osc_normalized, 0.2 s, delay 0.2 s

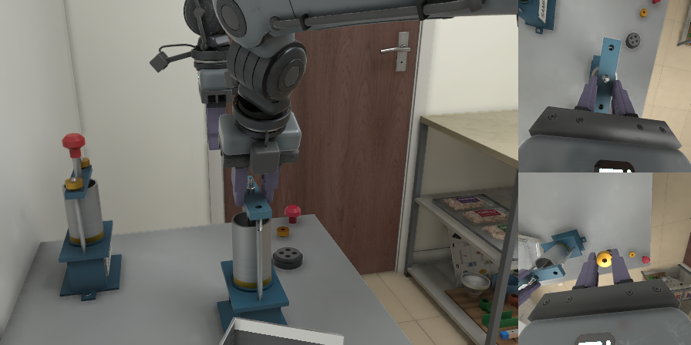R 491 -200 252, 0 0 -100, -5 -100 0, 27. L 466 -10 230, 0 -41 -91, -100 -1 0, 29. Camera 588 614 496, -19 -92 -35, -98 21 -1

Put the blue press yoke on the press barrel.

[0.000, 0.000, 0.000, 0.000, 0.000, 0.000, 0.62, 0.000, 0.001, -0.071, -0.005, 0.002, -0.001, 0.97]
